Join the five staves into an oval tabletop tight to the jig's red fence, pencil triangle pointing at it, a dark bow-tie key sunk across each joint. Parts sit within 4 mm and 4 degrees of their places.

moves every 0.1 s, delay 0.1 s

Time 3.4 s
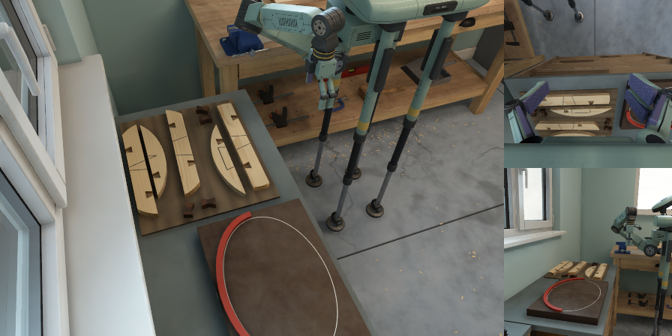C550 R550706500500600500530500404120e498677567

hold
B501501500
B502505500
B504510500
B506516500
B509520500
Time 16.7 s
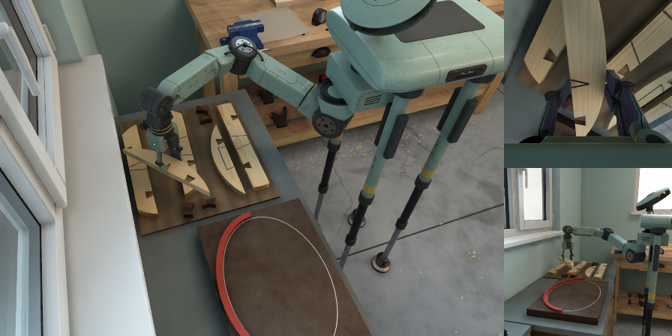C550 R435744460500600501546499589057e489693532

R526500457499470500500
R526499457500469500500
R526499456500469499500
R526500457500470499500
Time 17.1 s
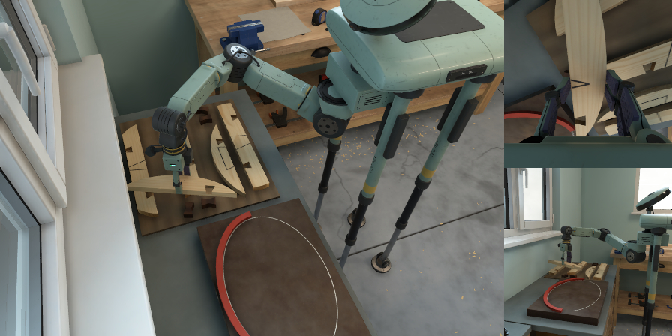C550 R447744441499600500501500600057e485694523

R526500457499470500500
R526499457499470500500
R525499458500471500500
R525500457500470500500
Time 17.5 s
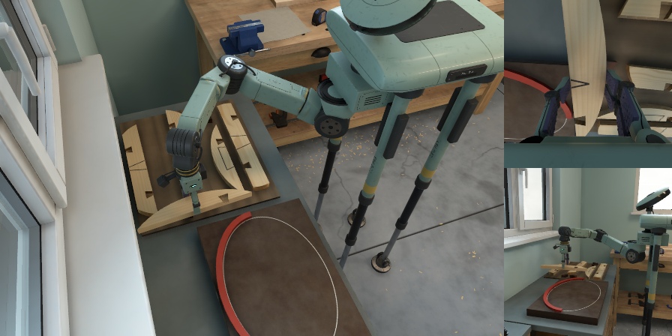C550 R458744422500600500456500590057e481695509

R526500456499469500500
R525500457499470500500
R525500457499470500500
R526500457499470500500
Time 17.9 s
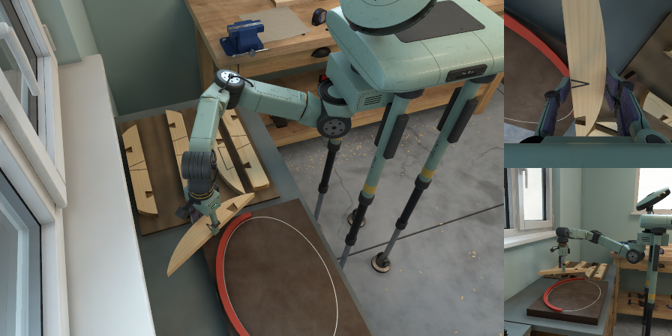C550 R469744404500600500421500561057e480697492

R526499457499470500500
R525499458499470500500
R526500457500470500500
R526500456500470501500
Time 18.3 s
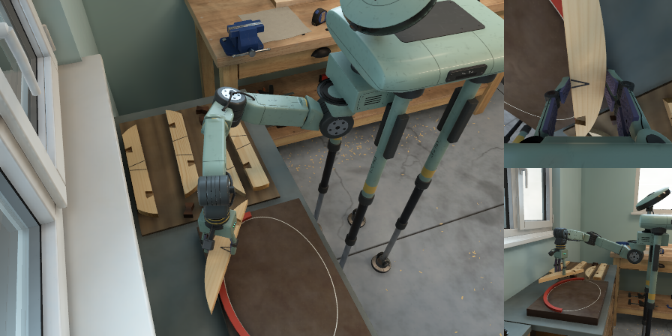C550 R480744385501600500402500519057e482698474

R525500458499471501500
R521504464499475500500
R516509473499481500500
R509513485499489500500
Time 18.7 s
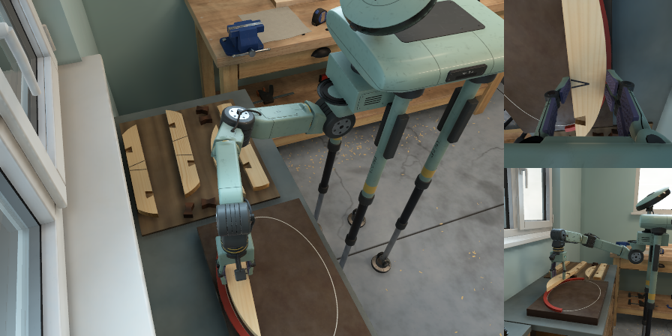C550 R491745367500600501403500476057e489700455

R503513494499496500500
R500509499499499500500
hold
R500499500
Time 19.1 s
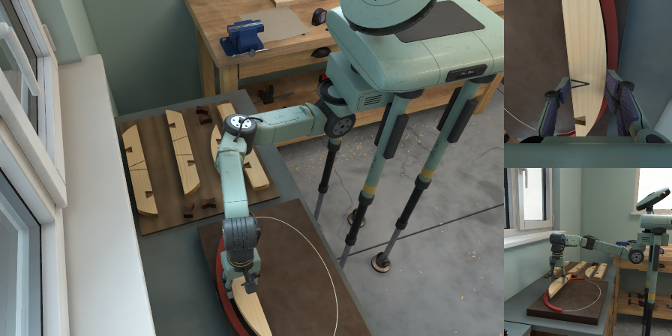C550 R494750363500600500406500466057e490703452

hold
hold
hold
R499505500
R497510500
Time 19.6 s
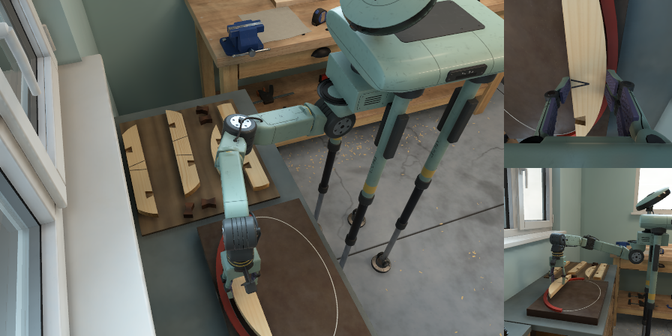C550 R494750363500600500406500466057e490703452

R497513500
R499512500
R500510500
R499508500
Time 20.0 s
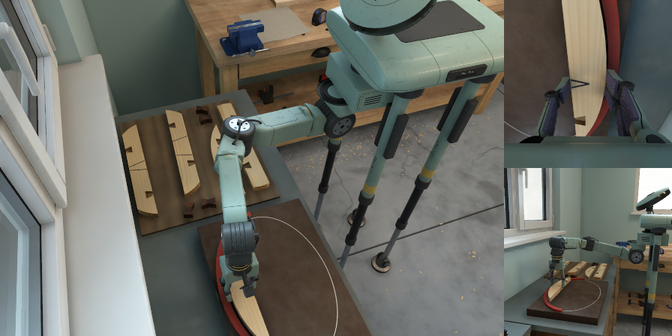C550 R493756363500600500406500466057e489706453

R498505499
R497502499
R497500499
R497500499500500500511
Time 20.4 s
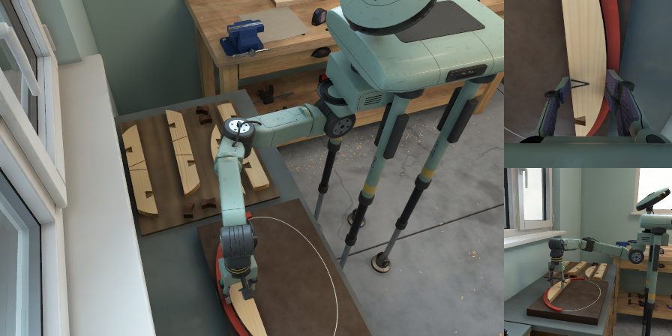C550 R492758362500600500406500467057e489707452

R498500499
hold
hold
hold
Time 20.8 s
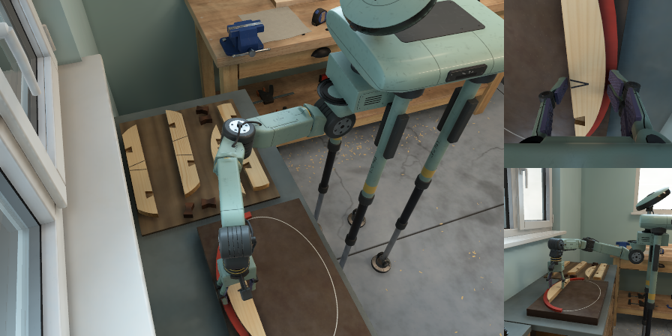C550 R491758362500600500406500467068e489707452

hold
R500493500
R498485502500500500504
R491477512
R482474524500500501500
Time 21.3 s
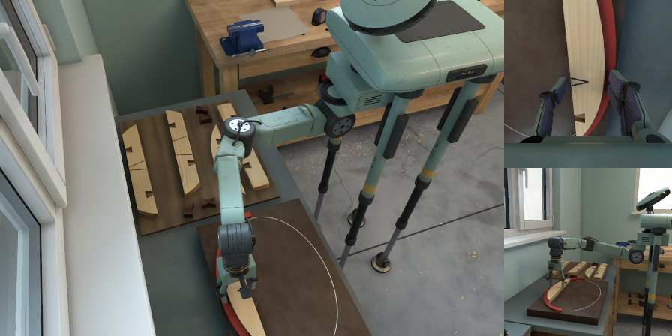C550 R491755362500600500406500467069e489705452

R472483536
R467494542499500501500
R464500546
R463500548500500502500e485505546
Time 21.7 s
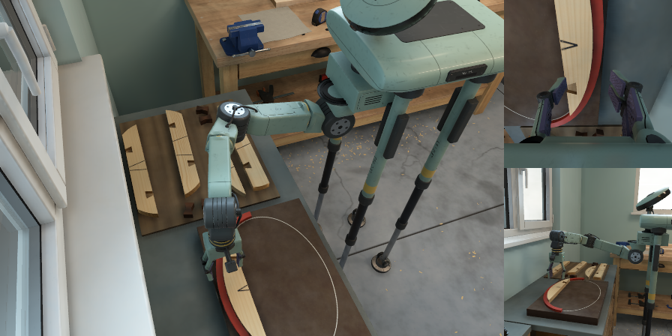C550 R480748376498600499406498467072e484702466

R464500546e489505542
R463501547500500501500
R463500548500500501500
R465500546500500502500
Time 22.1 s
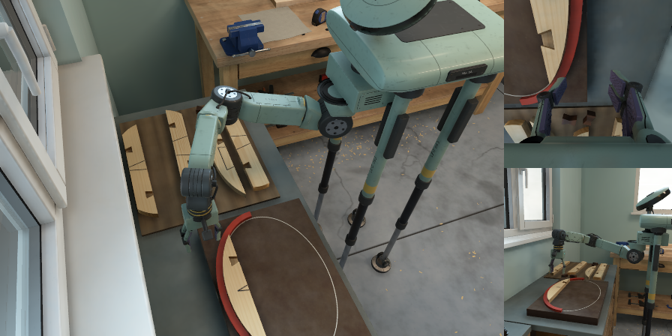C550 R464748397496600498406496467072e479703486

R464500546
R464500546500500501500
R464500546500500502500
R463500548500500502500
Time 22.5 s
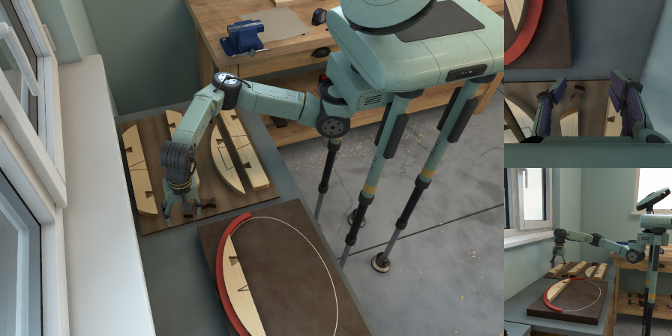C550 R448748417494600497406494466072e478704503

R463500547500500502500
R463500547
R464500547500500502500
R465500546
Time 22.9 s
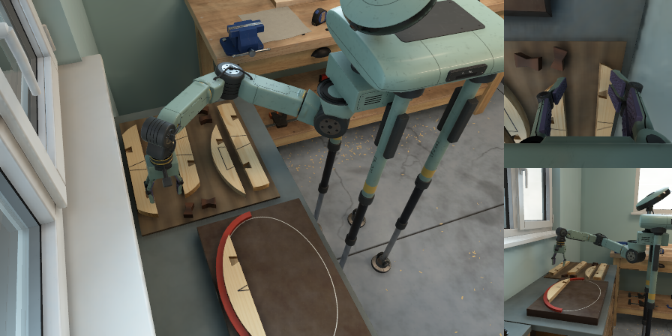C550 R432748438492600497406491466072e480705517

R463500547500500502500
R463500547499500502500
R464500546499500502500
R464501546500500502500
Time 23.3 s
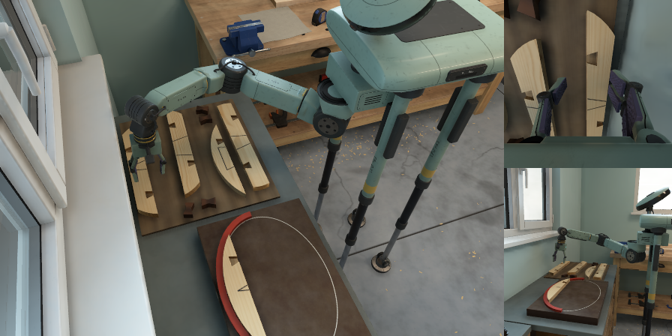C550 R416748458490599496407489466072e482706526

R469509539500500502500
R476517531
R487520517
R494517507
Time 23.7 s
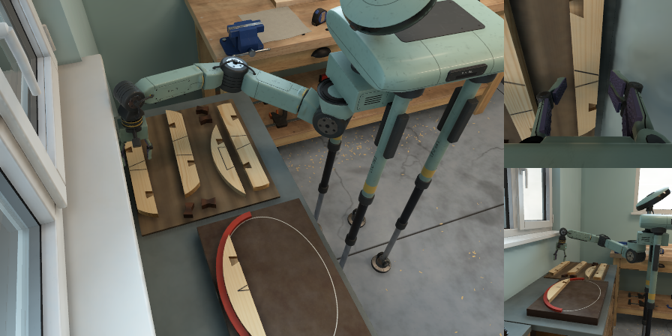C550 R403751475488599495407487466072e483709529

R499509500
hold
hold
R500500500500500501500
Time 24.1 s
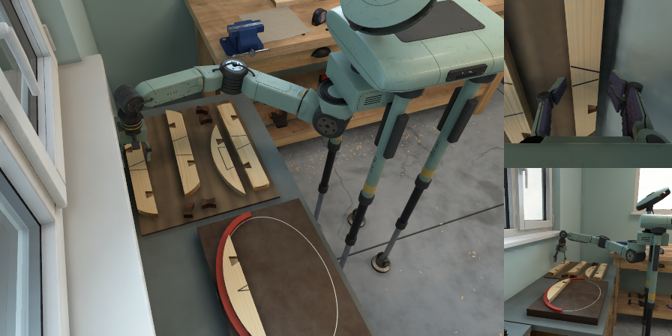C550 R402756477488599495407487466072e483711530

hold
hold
R500505499
R500510499
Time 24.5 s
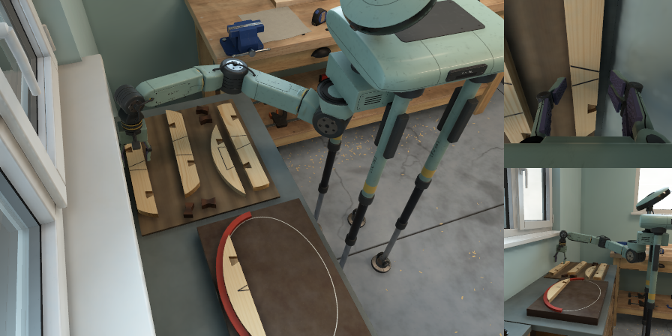C550 R402756477487599495407486466072e483711530

R500516500
R500520501
R500518501
R500512500
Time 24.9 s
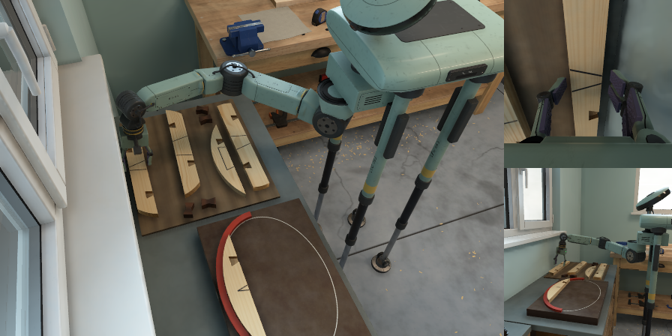C550 R402762477487599495407486466072e483714531

hold
hold
R500500500500501500475
hold
